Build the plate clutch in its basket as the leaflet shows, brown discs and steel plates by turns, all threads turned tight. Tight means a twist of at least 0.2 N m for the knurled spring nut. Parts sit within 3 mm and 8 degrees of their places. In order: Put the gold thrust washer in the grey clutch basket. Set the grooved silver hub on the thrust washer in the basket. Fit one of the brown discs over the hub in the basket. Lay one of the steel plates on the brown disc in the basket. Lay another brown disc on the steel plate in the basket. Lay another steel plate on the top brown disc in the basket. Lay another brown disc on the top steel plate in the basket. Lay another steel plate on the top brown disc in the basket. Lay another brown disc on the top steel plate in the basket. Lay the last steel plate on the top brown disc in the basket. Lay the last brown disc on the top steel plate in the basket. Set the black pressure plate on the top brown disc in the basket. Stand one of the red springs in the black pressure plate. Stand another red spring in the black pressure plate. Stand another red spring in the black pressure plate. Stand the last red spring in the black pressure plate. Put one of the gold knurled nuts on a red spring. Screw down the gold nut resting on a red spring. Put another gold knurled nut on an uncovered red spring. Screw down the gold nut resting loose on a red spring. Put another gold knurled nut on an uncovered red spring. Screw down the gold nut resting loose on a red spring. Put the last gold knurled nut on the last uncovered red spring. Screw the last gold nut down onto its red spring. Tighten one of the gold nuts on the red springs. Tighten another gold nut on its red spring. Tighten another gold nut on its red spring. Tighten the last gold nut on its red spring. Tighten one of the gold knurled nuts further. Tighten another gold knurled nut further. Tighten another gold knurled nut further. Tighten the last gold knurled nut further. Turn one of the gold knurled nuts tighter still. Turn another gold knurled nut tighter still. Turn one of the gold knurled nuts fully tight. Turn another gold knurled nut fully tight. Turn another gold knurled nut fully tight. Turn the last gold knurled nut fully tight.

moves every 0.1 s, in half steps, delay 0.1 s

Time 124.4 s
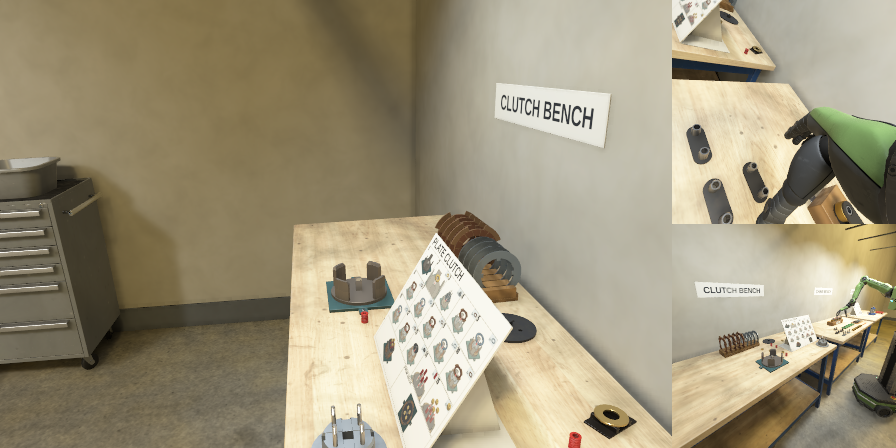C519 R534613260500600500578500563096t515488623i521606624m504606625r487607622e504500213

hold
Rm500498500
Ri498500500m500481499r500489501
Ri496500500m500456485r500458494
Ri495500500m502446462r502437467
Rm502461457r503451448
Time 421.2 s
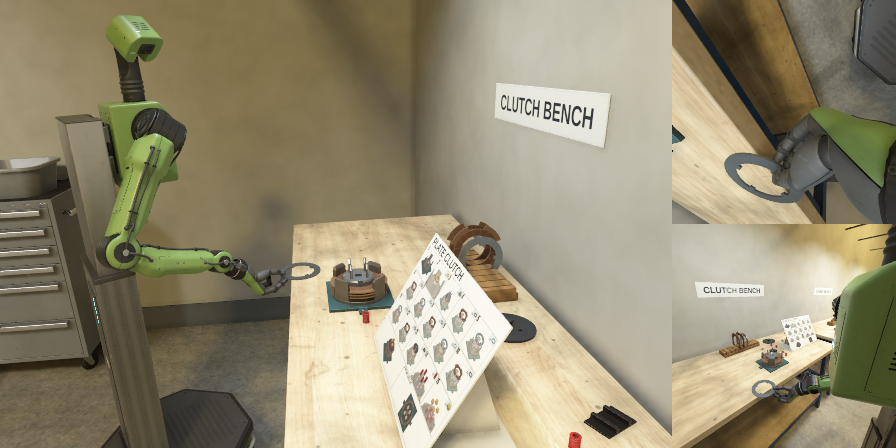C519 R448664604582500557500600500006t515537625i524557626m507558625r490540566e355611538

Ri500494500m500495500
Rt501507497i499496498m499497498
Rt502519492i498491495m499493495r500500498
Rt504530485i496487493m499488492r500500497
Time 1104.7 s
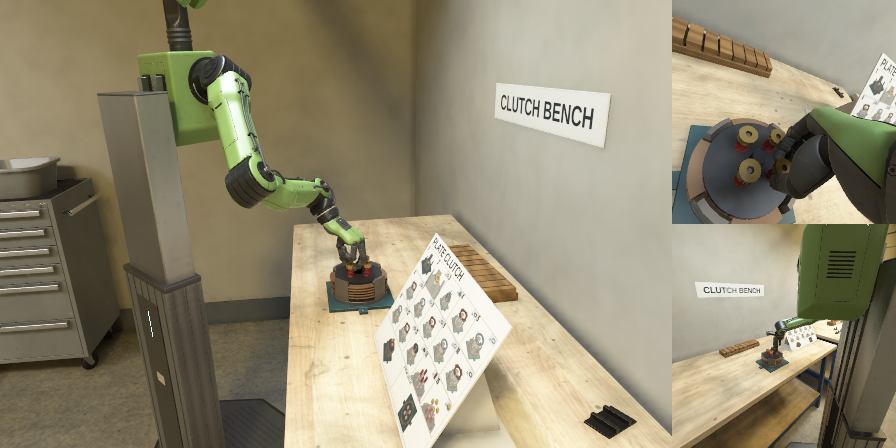C519 R504636560497600501586503450016t517530624i525559624m509563625r490540563e450563510

Rr500500497
Rt502541479i495484493m495480490r500501497
Rt502539481i497484493m495481491r500501497
R500500500500504500500t501531487i498488495m496484493r500501497
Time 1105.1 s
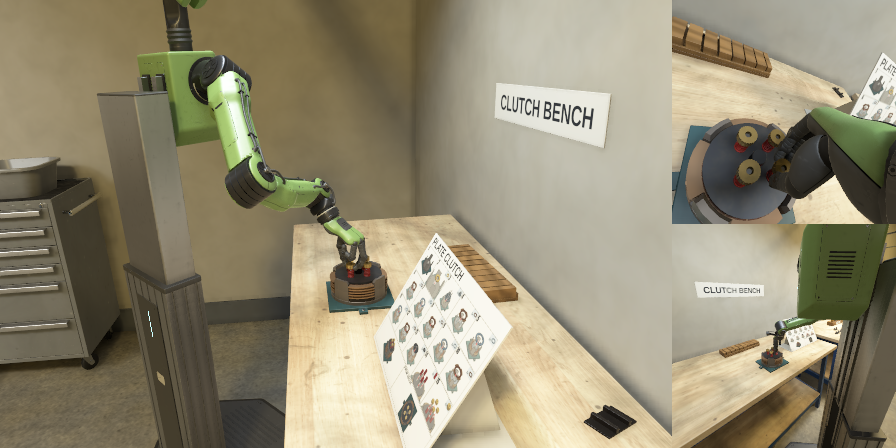C519 R504636560497600501586503450016t517530625i524560625m509563625r490541559e450563510

R499502502500508500500t501530488i497489496m498485493
R499502502500514500500t503534485i497487495m500483492r500501499
R498500500500518500500t503533486r499502499
R498500500500516500500t503530487i498488495m500483492
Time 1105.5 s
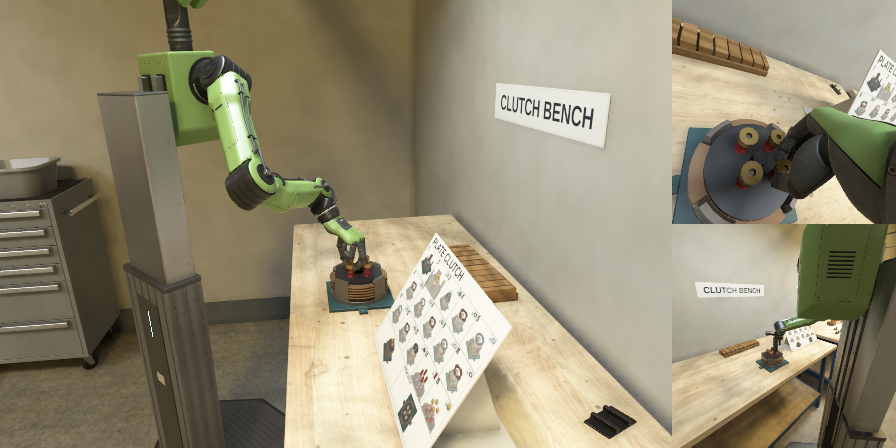C519 R504636561497600502584503445016t515531624i523559625m505563625r490542556e450565511

R497500503500514500500t503533486i498487495m499481491
R497498503500510500500t505536483i498485494m499479490
Rt506540480i497483493m499476488
hold
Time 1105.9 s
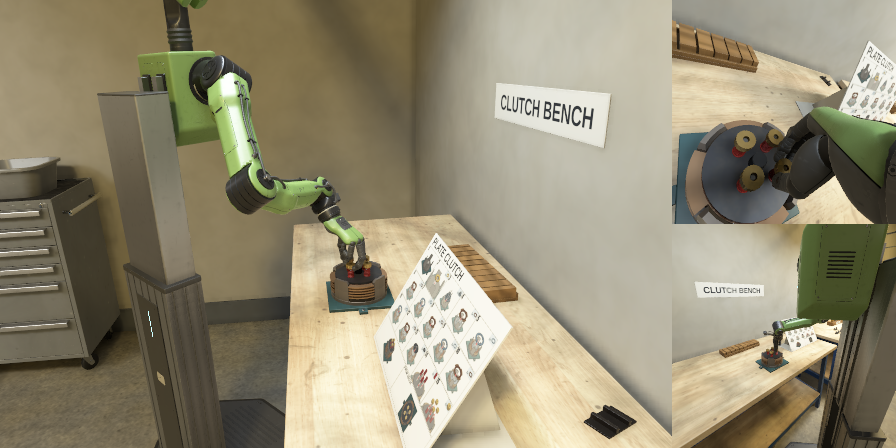C519 R504636561498600502578503437015t514531624i524559625m507564625r489544555e449568514

Rt505534485i497488495m499479490
R496500499t506532486i497490496m502480490
R496500499500504500500t507537481i497487494m502477488
R496500501500508500500t506539481i497485494m500476488
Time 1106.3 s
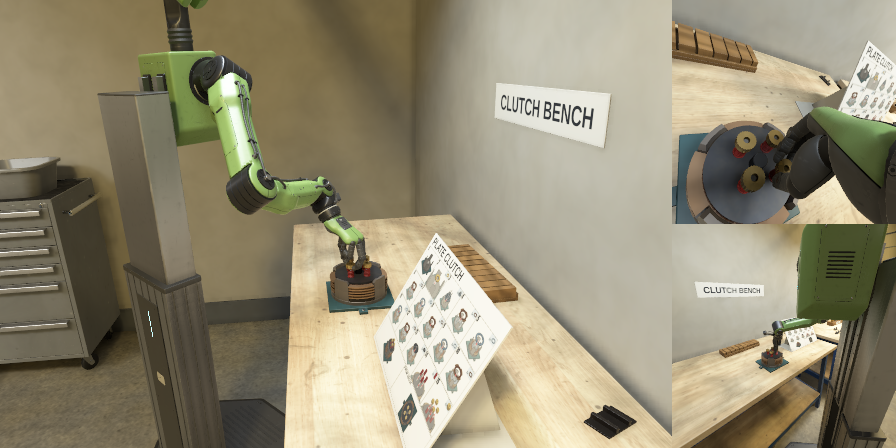C519 R504636561498600502578503437015t514532624i524558624m505565626r489544555e449568514

R496500499500514500500t506539480
R498500499500518500500t506539479i496483492
R497500497498518500500m506478488
R495500495498516500500
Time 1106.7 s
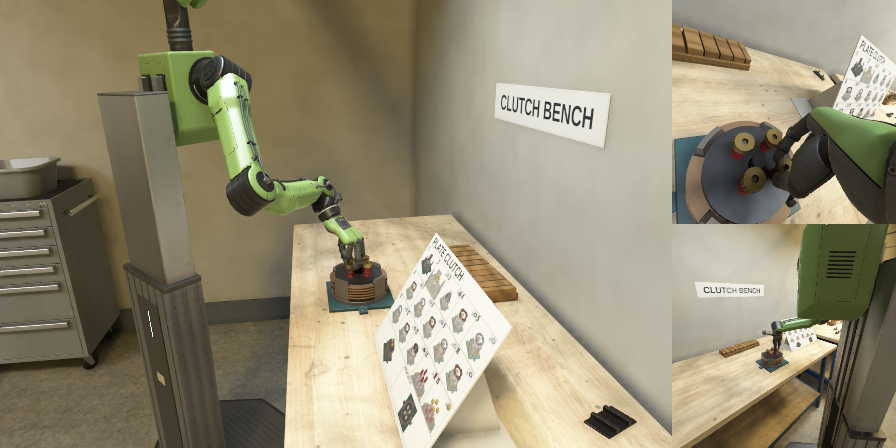C519 R504636561498600502572503431012t514533624i524559625m499562624r489544555e449570516

R495500495498510500500
Rt506538481m501478489
hold
Rt506536482i496483493
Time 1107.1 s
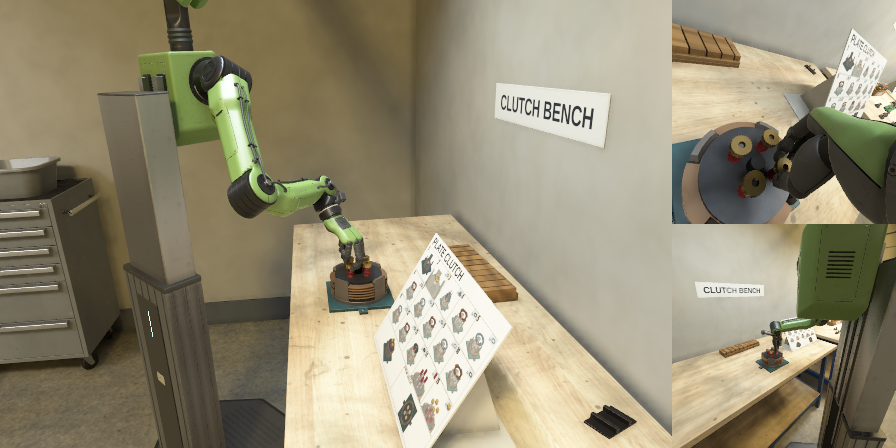C519 R504636561498600501567502426014t513532624i524559625m505564625r489544555e449572517

hold
R495500497500504500500t506535483i497484493m502477488
R496500499500510500500
R498500499500514500500
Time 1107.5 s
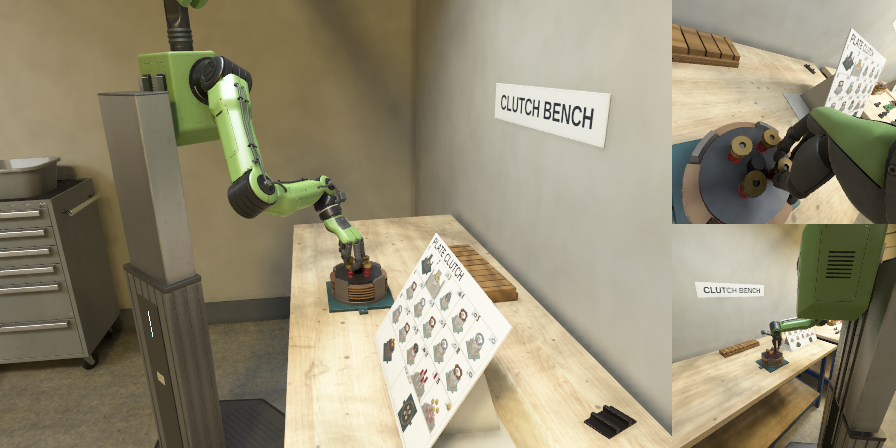C519 R504636561499600502566502425013t513533624i525559624m501563625r489544555e449572518

R495500497498518500500
R495500495498518499500t508536482i495484493m505476487
R494500493498516499500
hold
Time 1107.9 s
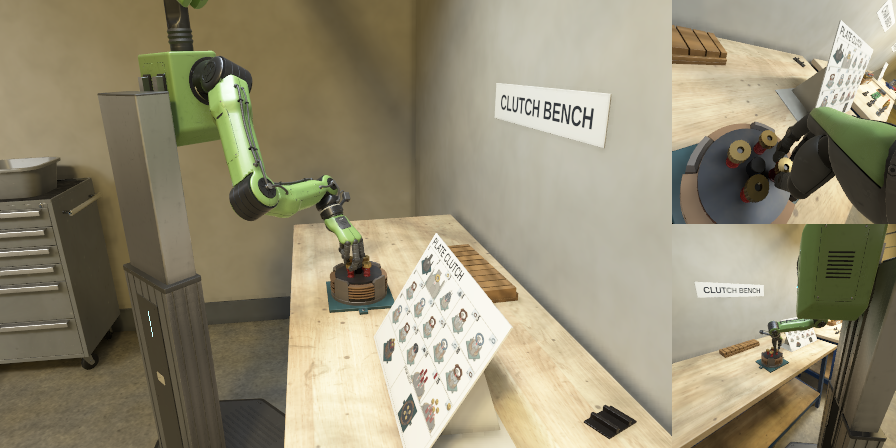C519 R504636561499600501557501418014t511533624i525558624m503564625r489544555e449574520

R493500496498506500500m500476488
hold
Rt510536483i496484493m498478490
Ri497486494m493477489
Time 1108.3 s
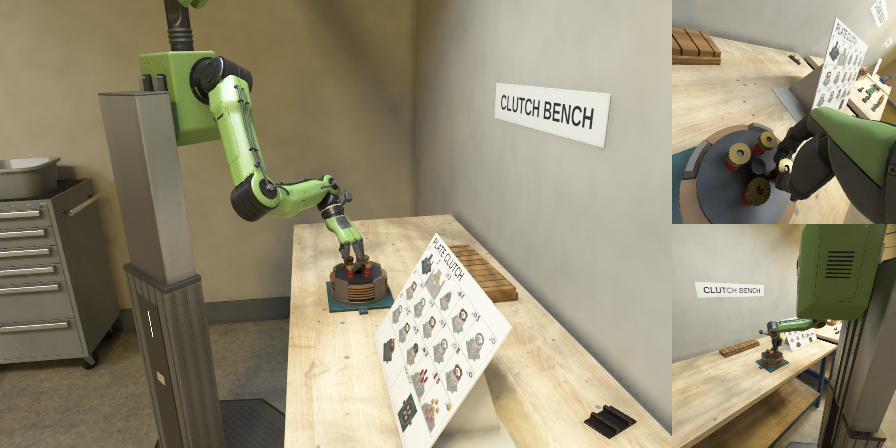C519 R504636561500600501554501416014t510532624i523557624m512565625r489544555e449575521

Rt512535484i497487495
hold
Rt513534485i497487495
Ri497488494
Rt513533486i497488495m494478489
Rt513532486i497489495
Rt514533485
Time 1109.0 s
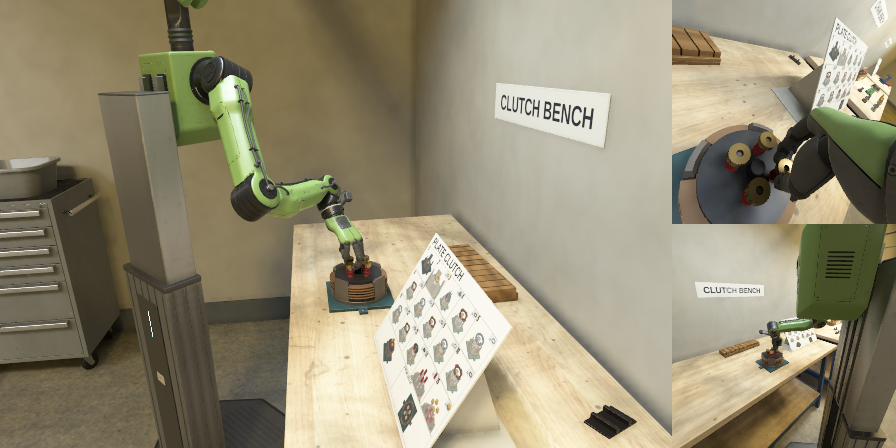C519 R504636561500600501554501416015t511531624i524557624m512565625r489544555e449575521

Rm493477489
Rt506531486i497488495m493476488
Rt495517491i498488495m495481492
Rm498483492
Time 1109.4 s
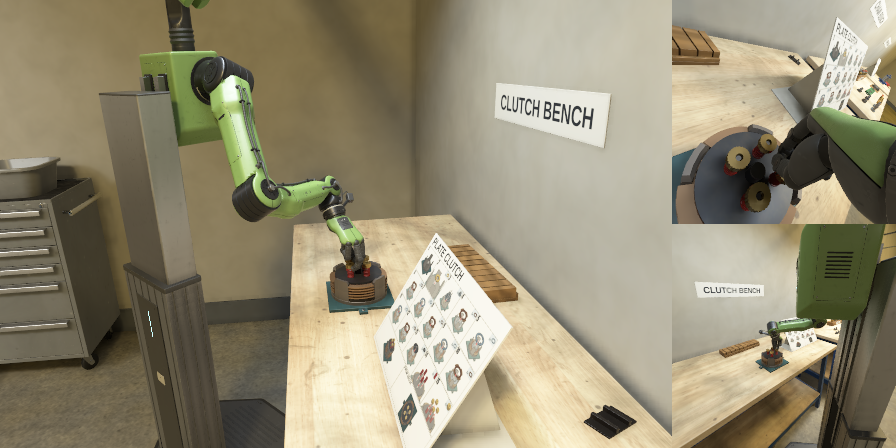C519 R505636560499600501554501416000t526551617i522556624m506561624r489544555e449575521

Rt494517491i498485494m500481492
Rt493515492i498485494m501483492
Rt492511494i498486495m499483493
Rt491505498i499490497m497486495
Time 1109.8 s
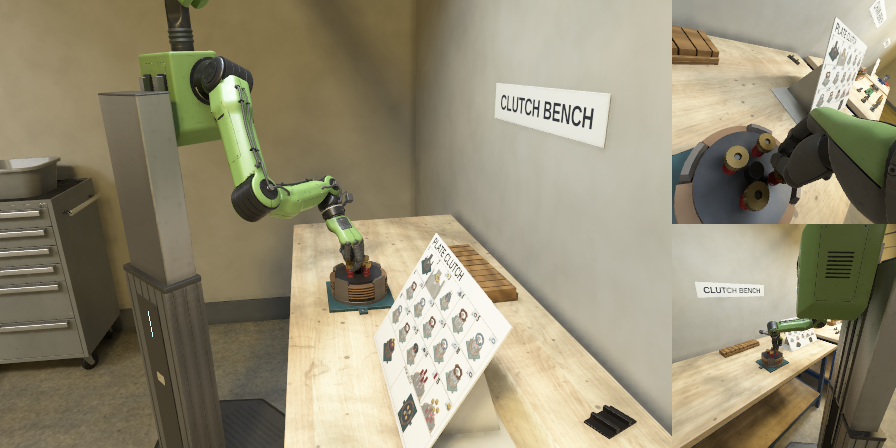C519 R505636560499600500554501416000t528552618i523557624m508561625r489544555e449575521

Rt490501500i499492497m499489496
Rt489498501i500493497m500491496
Rt489495503i500495498m500492497
Rt489494503m500493497
Rt489495502m500492497
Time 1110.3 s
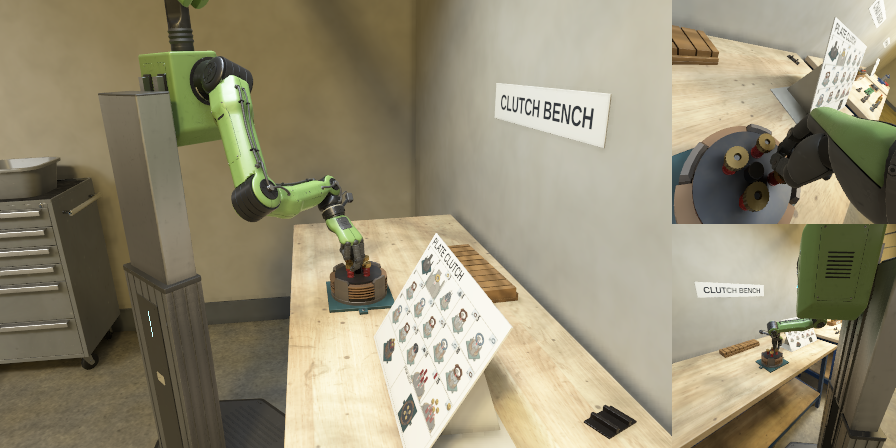C519 R505636560500600500554501416000t528551618i523558625m506561626r489544555e449575521

hold
R486494503t489496502
R487488505t489498502i499493498m500490496
R485482506t490500501m500489496
R485478508500500498500i499492497
R485476508t489498501i499492497
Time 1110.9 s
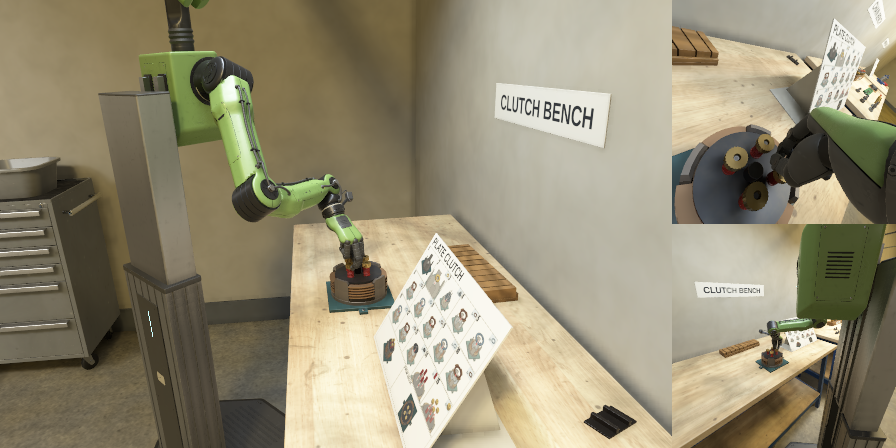C519 R504635561500600500554500416000t528551618i523558625m507563627r489544555e450575521

R485476508t489496502i499494498m499489495
R487480507500498498500t492494503i499495499m499491496r500499501
Rt494489503i499501499m499497497r501498505
Rt496483503i500509500m500509501r501499507
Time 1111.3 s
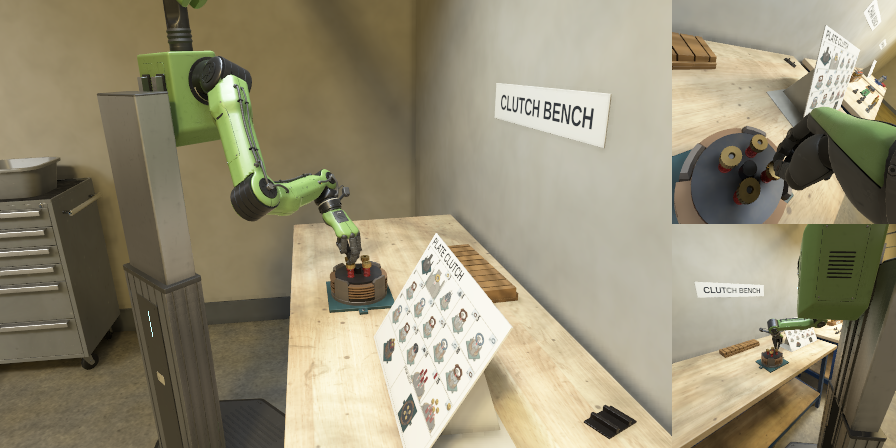C519 R502631561501600500554499416000t519546621i523557625m506556624r489543555e450574521

Rt497483503i501511501m500512502r500498509
hold
hold
Rt500498500i500501500r500500501
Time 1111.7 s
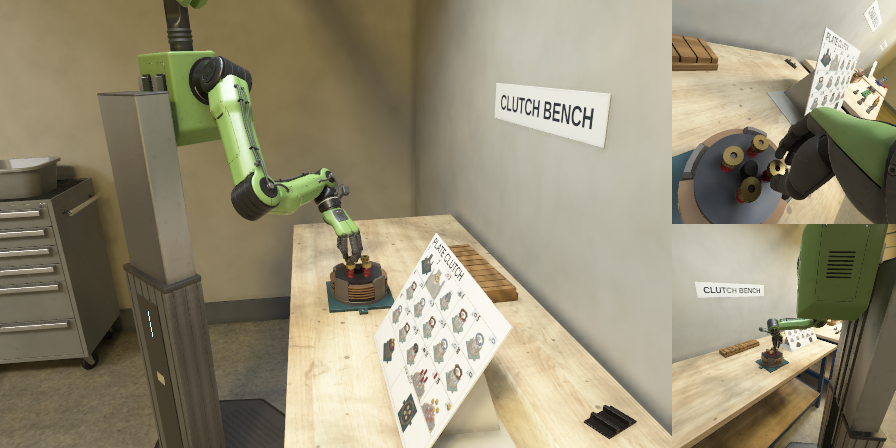C519 R503631562501600500554499416024t515528625i524566625m506567625r490540565e450574520

hold
hold
hold
hold
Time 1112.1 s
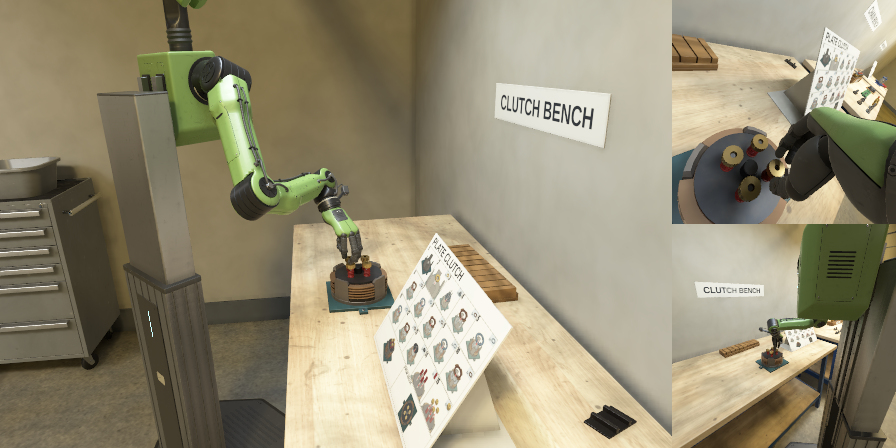C519 R503631562501600500554499416026t515526625i524567625m506568626r490540566e450574520

hold
hold
hold
hold
